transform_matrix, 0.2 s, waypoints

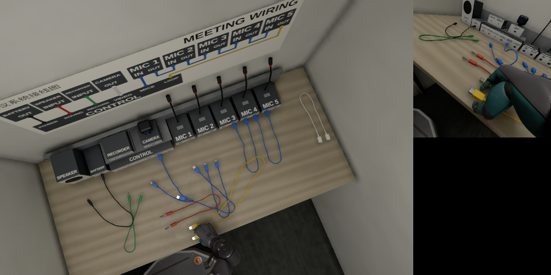R 384 -277 16, -7 33 -94, 99 15 -3, 14, tips 15 25 122, 15 70 123, 6 37 87, -9 31 78, -18 32 70. Base. Camera 546 -397 1404, 17 -7 -98, -42 -91 0
matrix: -0.131 0.989 -0.075 0.384 0.933 0.148 0.328 -0.277 0.336 -0.027 -0.942 0.016; gripper: 0.014; thumb: 0.015 0.025 0.122; index: 0.015 0.070 0.123; middle: 0.006 0.037 0.087; ring: -0.009 0.031 0.078; little: -0.018 0.032 0.070
base: 0.000 0.000 0.000

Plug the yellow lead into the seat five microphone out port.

matrix: -0.130 0.989 -0.074 0.384 0.933 0.148 0.328 -0.278 0.335 -0.027 -0.942 0.013; gripper: 0.013; thumb: 0.016 0.025 0.122; middle: 0.006 0.036 0.087; little: -0.018 0.032 0.071
